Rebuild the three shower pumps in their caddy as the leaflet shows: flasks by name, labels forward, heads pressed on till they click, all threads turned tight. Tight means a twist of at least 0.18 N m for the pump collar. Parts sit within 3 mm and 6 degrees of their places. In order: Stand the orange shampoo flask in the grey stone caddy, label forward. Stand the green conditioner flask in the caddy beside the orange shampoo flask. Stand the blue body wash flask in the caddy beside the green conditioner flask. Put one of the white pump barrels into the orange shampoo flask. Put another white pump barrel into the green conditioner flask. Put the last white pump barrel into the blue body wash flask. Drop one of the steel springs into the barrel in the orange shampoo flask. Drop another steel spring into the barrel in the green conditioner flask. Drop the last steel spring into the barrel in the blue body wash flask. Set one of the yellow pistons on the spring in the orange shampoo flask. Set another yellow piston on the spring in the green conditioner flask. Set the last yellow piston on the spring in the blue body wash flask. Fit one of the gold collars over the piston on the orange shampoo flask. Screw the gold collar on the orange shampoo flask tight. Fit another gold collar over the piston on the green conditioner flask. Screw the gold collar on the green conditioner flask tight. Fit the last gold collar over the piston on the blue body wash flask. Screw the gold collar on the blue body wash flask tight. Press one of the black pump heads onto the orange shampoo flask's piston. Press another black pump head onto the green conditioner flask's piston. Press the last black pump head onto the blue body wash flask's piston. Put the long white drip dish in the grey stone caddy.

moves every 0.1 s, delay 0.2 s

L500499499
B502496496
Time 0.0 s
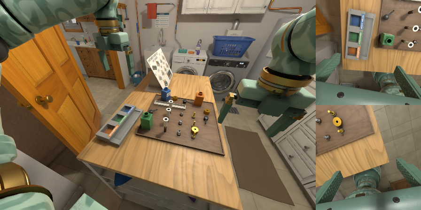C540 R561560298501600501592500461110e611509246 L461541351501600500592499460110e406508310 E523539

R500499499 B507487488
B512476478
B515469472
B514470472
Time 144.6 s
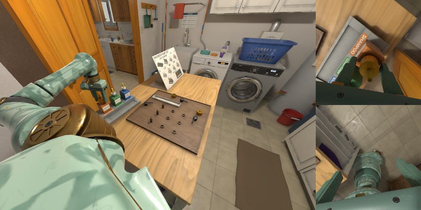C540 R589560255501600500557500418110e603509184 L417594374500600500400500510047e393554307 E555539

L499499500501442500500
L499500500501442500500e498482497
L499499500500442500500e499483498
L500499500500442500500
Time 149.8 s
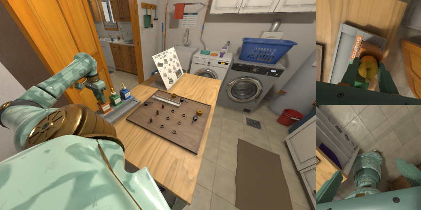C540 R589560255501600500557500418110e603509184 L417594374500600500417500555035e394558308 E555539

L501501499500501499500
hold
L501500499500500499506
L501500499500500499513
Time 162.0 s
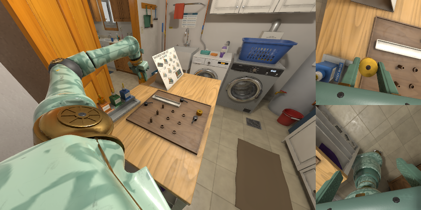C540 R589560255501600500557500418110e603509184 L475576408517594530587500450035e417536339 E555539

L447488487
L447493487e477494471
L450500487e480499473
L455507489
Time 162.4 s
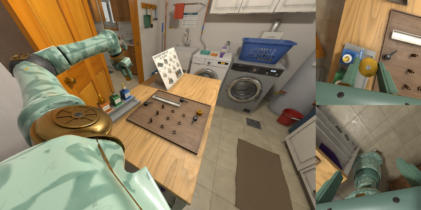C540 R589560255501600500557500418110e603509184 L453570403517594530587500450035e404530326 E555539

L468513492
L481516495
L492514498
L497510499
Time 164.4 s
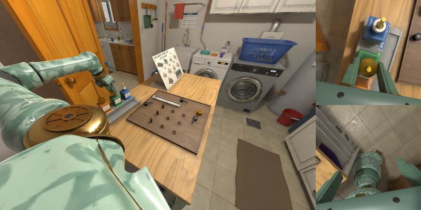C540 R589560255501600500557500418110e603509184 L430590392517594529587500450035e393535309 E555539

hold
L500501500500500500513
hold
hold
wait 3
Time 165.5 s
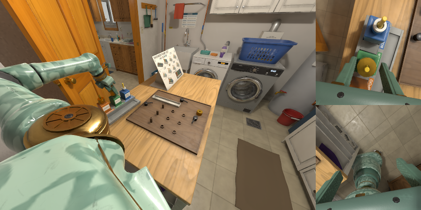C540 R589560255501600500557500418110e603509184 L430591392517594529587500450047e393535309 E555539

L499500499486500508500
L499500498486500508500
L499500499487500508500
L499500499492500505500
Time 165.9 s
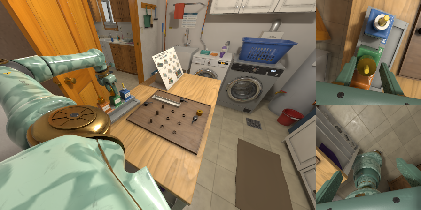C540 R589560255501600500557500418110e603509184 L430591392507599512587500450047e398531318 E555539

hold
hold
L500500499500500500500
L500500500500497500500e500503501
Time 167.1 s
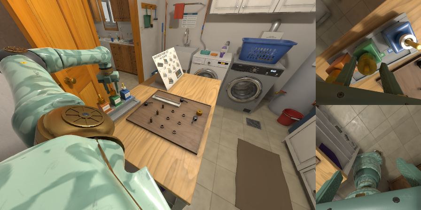C540 R589560255501600500557500418110e603509184 L430592392500600500596500526047e404526324 E555539

L500499500501451500500
L499499500501452500500
L499499500501452500500
L500499500501455500500
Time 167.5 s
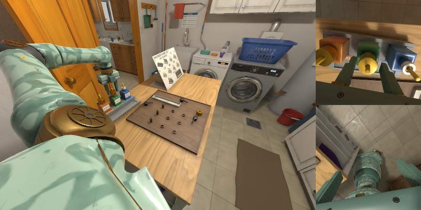C540 R589560255501600500557500418110e603509184 L430591392500600500557500582047e406522325 E555539

L501500499500471500500
L500500499500488500500
hold
L499499500500500500486
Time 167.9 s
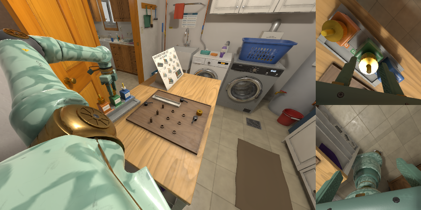C540 R589560255501600500557500418110e603509184 L430591392500600500502500600047e408516325 E555539

hold
hold
hold
L500500499
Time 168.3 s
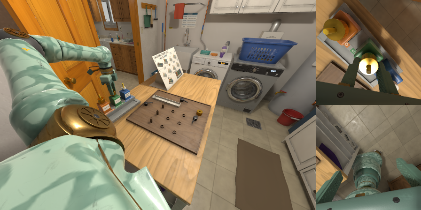C540 R589560255501600500557500418110e603509184 L430591392500600500499500600035e408516325 E555539

hold
L500502499500504500500
L500502499500524499500e494510499
L500502499499545500500
L499502500499556500500
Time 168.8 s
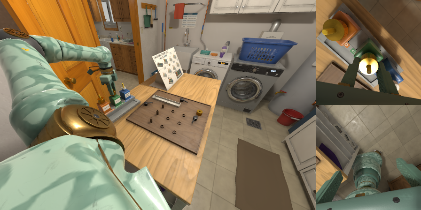C540 R589560255501600500557500418110e603509184 L430592392500600500505500600035e408516325 E555539

L499502500499559500500
L500503500499559500500e494517499
L500503500499559500500
L500503501499559500500
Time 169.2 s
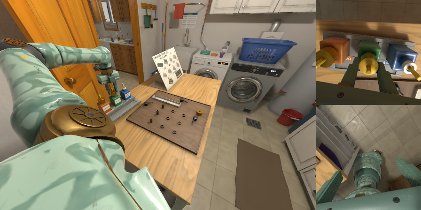C540 R589560255501600500557500418110e603509184 L430592392500600500574500568035e405522325 E555539

L500503501499560500500e496515500
L500503500499560500500
L500503500499559500500
L501504500499559500500e498513500
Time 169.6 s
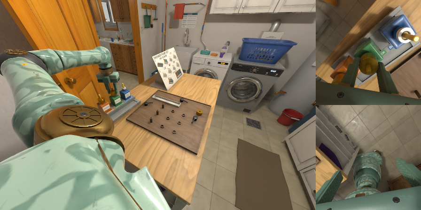C540 R589560255501600501557500418110e603509184 L430592392500600500600500491035e404528325 E555539

L502504500499560500500e498514500
L502504500499560500500e499515502
L502503500499559500500
L502503500499559500500
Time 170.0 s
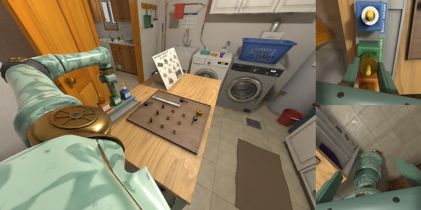C540 R589560255501600500557500418110e604509184 L429592392500600500560500420035e402533324 E555539

L502503500499560500500
L502503500499560499500e500511501
L502504500499560499500
L501504500499559500500e500513501
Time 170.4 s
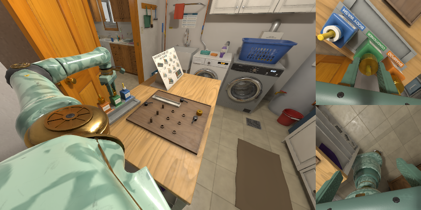C540 R589560255501600500557500418110e603509184 L430592392500600500481500402035e402536325 E555539

L501503500499559500500e500513500
L501503500499559500500
L501503500499559500500
L501503500499559499500e500510500
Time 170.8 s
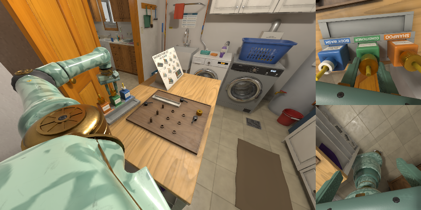C540 R589560255501600500557500418110e603508184 L430592392500600500414500448035e402541325 E555539

L501503500499560499500
L500503500500560499500e500511500
L501503499500555500500
L501503499500536500500
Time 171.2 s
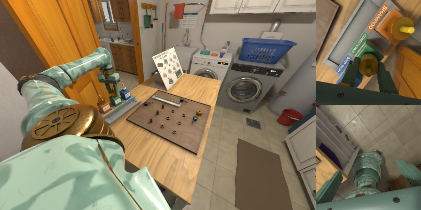C540 R589560255501600501557500418110e604509184 L430593392500600500404500529035e402545325 E555539

hold
L500503500499503499500
hold
hold
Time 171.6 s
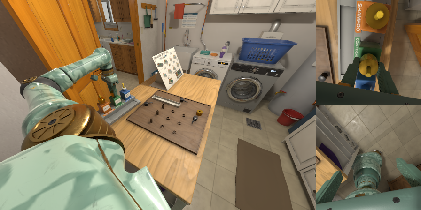C540 R589560255501600500557500418110e604509184 L430593392500600501425499566035e402547325 E555539

L500503499500500500512
hold
hold
hold
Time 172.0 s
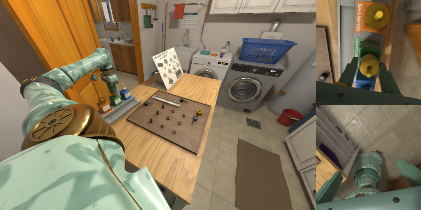C540 R589560255501600500557500418110e604509184 L430593392500600500425500566047e402547325 E555539

L500499500500496500500
L500499500500478500500e501499502
L500499500500458500500
L500499499501446500500
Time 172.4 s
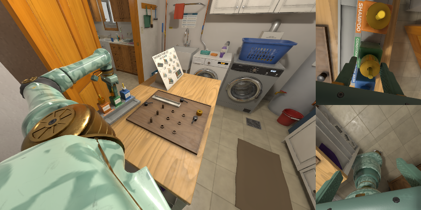C540 R589560255501600500557500418110e604509184 L430593392500600500421500562047e402547325 E555539

L500499499501444500500e499493499
L500499499501444500500
L500499500500444500500
L499499500500444500500
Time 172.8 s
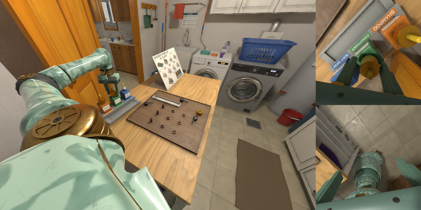C540 R589560255501600500557500418110e603508184 L430593392500600500400500492047e402544325 E555539

L499500500501444500500e500492501
L499499500501444500500
L500499500501444500500
L500500499500444500500e501491500
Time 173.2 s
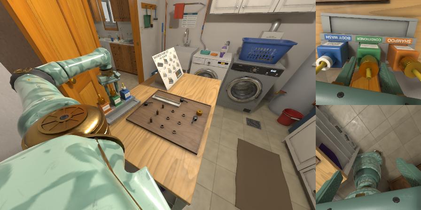C540 R589560255501600500557500418110e603509184 L430593392500600500437500423047e402540324 E555539

L500499499500443500500
L500499500500443500500
L499499500501444500500e501492501
L499499500501444500500
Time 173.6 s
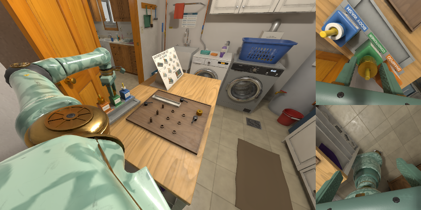C540 R589560255501600500557500418110e603509184 L430593391500600500513500401047e402536324 E555539

L500499499501444500500
L500500499500444500500e502490501
L500500500500444500500
L500499500501444500500
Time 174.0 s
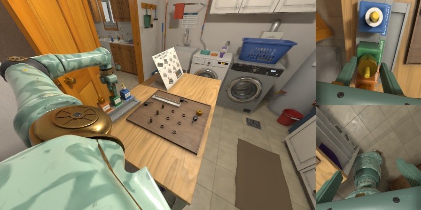C540 R589560255501600500557500418110e603509184 L430593392500600500580500440047e403532324 E555539

L500499499501444500500e503489501
L500499499501444500500
L499499500501444500500
L499499500501444500500e504489501
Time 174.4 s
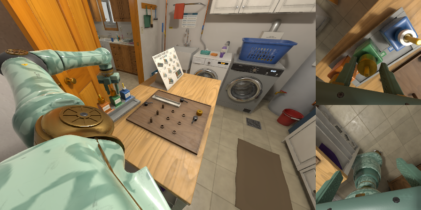C540 R589560255501600500557500418110e603509184 L430593392500600500599500517047e404527325 E555539

L500499500501444499500
L500499500501444499500
L500499500500448500500
L500499499500466500500
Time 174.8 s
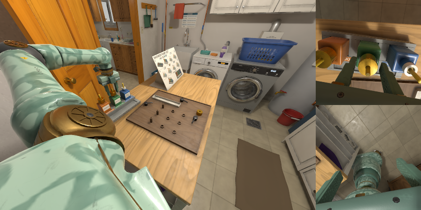C540 R589560255501600500557500418110e603509184 L430593392500600500557500582047e405522325 E555539

hold
hold
L500500500500500500486
hold
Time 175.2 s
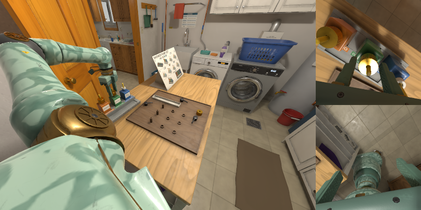C540 R589560255501600500557500418110e603509184 L430593392500600500520500598047e407518325 E555539

hold
hold
L499500499500504500500e497504499
L499500499500524500500e495509498
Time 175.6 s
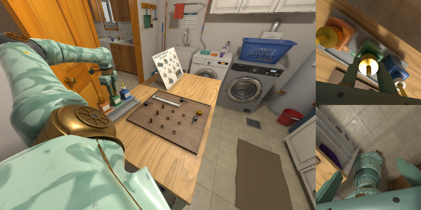C540 R589560255501600500557500418110e603509184 L430593392500600500519500598035e407518325 E555539

L500500499500545500500
L500500500499556500500
L500501500499558500500
L500501500499558500500e495515500
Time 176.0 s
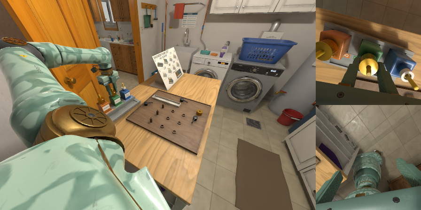C540 R589560255501600500557500418110e603509184 L430592391500600500558500582035e406521325 E555539

L500501500499559500500
L500501500499559500500
L500502500499558500500e497514500
L500502500499558500500
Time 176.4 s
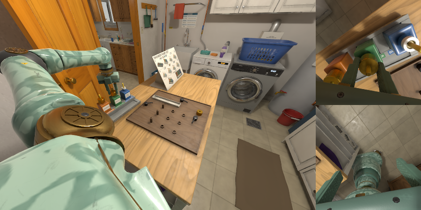C540 R589560255501600500557500418110e604509184 L430593392500600500599500512035e404527325 E555539

L501502500499559500500
L501502499499558500500e498512500
L501502499499558500500
L501502500499558499500
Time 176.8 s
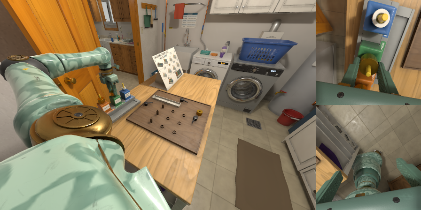C540 R589560255501600500557500418110e603509184 L430592392500600500575500434035e403531325 E555539

L501503500499559499500e499513501
L501503500499559500500
L502503500500559500500
L501502499499558500500
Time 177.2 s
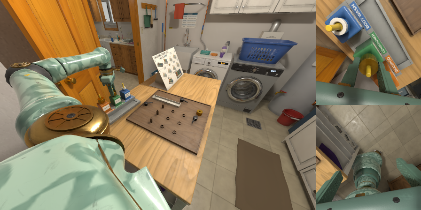C540 R589560255501600500557500418110e603509184 L430593392500600500502500400034e402536325 E555539

L501502499499558499500e499511499
L501503500499559499500
L501503500499558499500
L501503500499558500500e501512501
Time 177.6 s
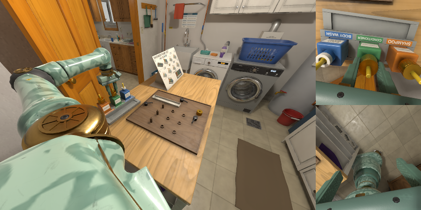C540 R589560255501600500557500418110e603509184 L430593392500600500427500432034e402540325 E555539

L501503499499558500500
L501503500499559499500
L501503500499558499500e500511499
L501503499500558499500
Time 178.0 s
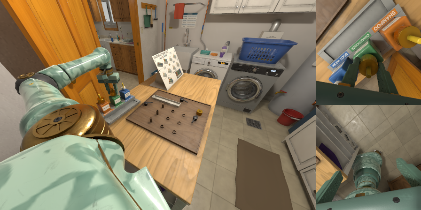C540 R589560255501600500557500418110e603509184 L429592392499600500400499508034e402544325 E555539

L501503499500555499500
L501503499499536499500
hold
hold
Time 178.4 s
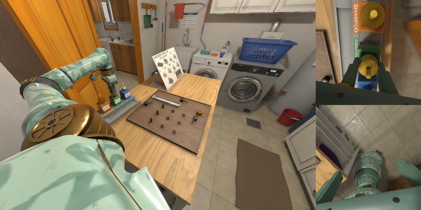C540 R589560255501600500557500418110e603509184 L430593392500600501436499576034e402547325 E555539

hold
L501502500500499500513
hold
hold
L499500499
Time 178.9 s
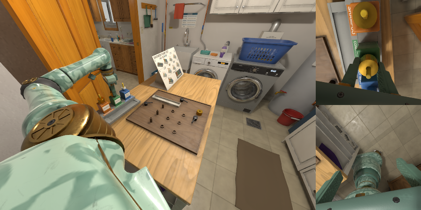C540 R589560255501600500557500418110e603509184 L430593392500600500440500580046e402548325 E555539

L499499499500488500500
L499499499500466500500e499497499
L500499500500448500500
L500500500501442500500
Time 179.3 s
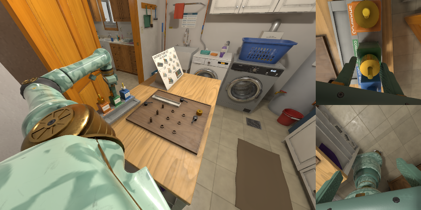C540 R589560255501600500557500418110e603508184 L430593392500600500435500576047e402547325 E555539

L500500499501442500500e499491500
L500499499501442500500
L499499500501441500500
L499499500500442500500e500492500
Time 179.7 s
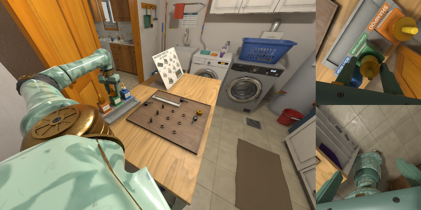C540 R589560255501600500557500418110e603509184 L430594392500600500400500509047e402544325 E555539

L500499500500442500500
L500499500501442500500
L499500499501441501500e500491499
L500499499501442500500
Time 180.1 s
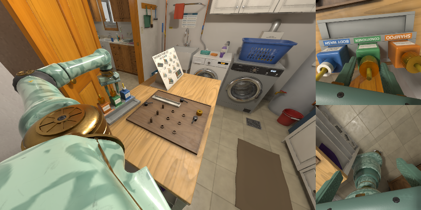C540 R589560255501600500557500418110e604509184 L430594392500600500427500432047e402541325 E555539

L500499500501442500500
L500499500500441500500e501490500
L499499499500441500500
L500499500501442500500
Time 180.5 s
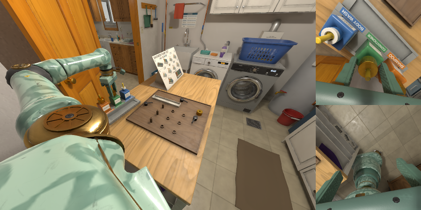C540 R589560255501600500557500418110e603509184 L430593392500600500501500400047e402536324 E555539

L500499500501442500500e501491499
L500499500501442500500
L499500499500442500500
L500499499501442500500e502489500
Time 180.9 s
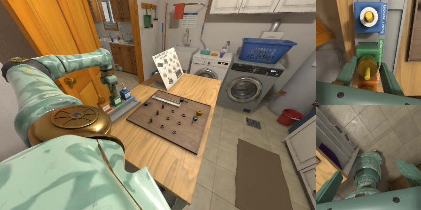C540 R589560255501600500557500418110e603509184 L430594392500600500575500434047e403532325 E555539

L500499500501442500500
L500499500501442500500
L499500500501441500500e504488500
L500499500501441500500
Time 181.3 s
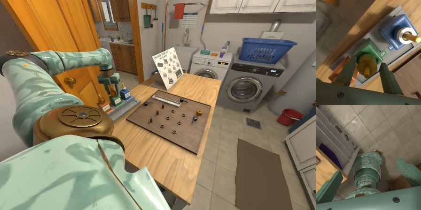C540 R589560255501600500557500418110e603509184 L430594392500600500599500512047e404528325 E555539

L500499500501442499500
L500499499501442499500e504488501
L500499499501454500500
L500499499500477500500
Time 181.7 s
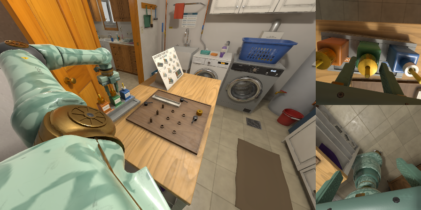C540 R589560255501600500557500418110e603509184 L430593392500600500558500582047e406522325 E555539

L500500500500494500500
hold
L499499500500500500486
L499499499
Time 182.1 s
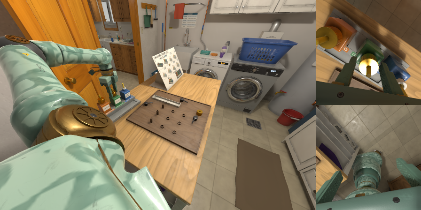C540 R589560255501600500557500418110e603509184 L430594392500600500519500598047e407520325 E555539

hold
hold
L500500500500513500500
L500500500500535500500
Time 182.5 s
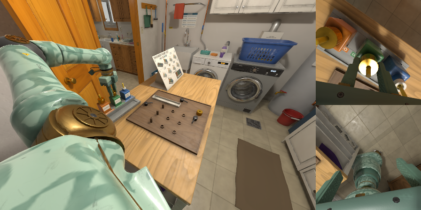C540 R589560255501600500557500418110e603509184 L430593392500600500519500598035e407520325 E555539

L500500499499552500500
L500500499499557500500e494515499
L500501500499558500500
L500501500499558500500
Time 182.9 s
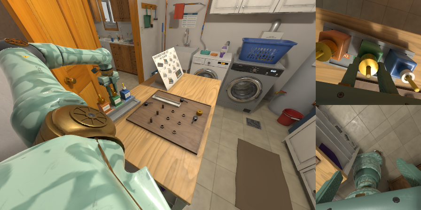C540 R589560255501600500557500418110e603509184 L430593392500600500558500582035e406522325 E555539

L500501500499559500500e497513500
L500501500499559500500
L501501499499558500500
L501502499499558500500e497513499
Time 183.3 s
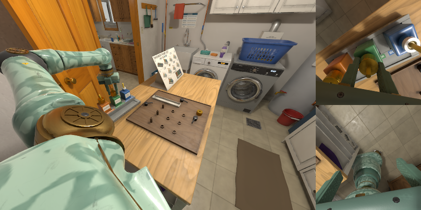C540 R589560255501600500557500418110e603509184 L430593392500600500599500512035e404528325 E555539

L501502500499559500500
L501502500499558499500
L501502500499558499500
L501502499499558500500e498512499
